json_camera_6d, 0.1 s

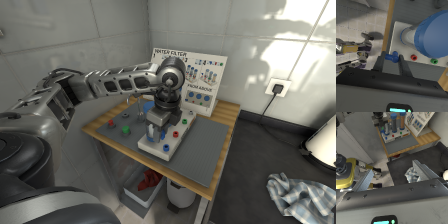R 371 77 117, -58 16 80, 65 -50 57, 110. L -23 71 458, -15 76 63, 50 -49 71, 35. Base. Head 41 35. Camera 1308, 0 -82 -58
{"right": {"position": [0.371, 0.077, 0.117], "rotation": [-0.492, -0.852, -0.182, 0.650, -0.498, 0.573], "gripper": 0.110}, "left": {"position": [-0.023, 0.071, 0.458], "rotation": [-0.852, -0.426, 0.303, 0.500, -0.494, 0.711], "gripper": 0.035}, "base": [0.000, 0.000, 0.000], "head": [0.707, 0.617]}

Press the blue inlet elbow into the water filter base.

{"right": {"position": [0.371, 0.077, 0.117], "rotation": [-0.492, -0.851, -0.183, 0.650, -0.499, 0.573], "gripper": 0.110}, "left": {"position": [-0.011, 0.086, 0.471], "rotation": [-0.864, -0.413, 0.287, 0.481, -0.509, 0.714], "gripper": 0.000}, "base": [0.000, 0.000, 0.000], "head": [0.707, 0.617]}
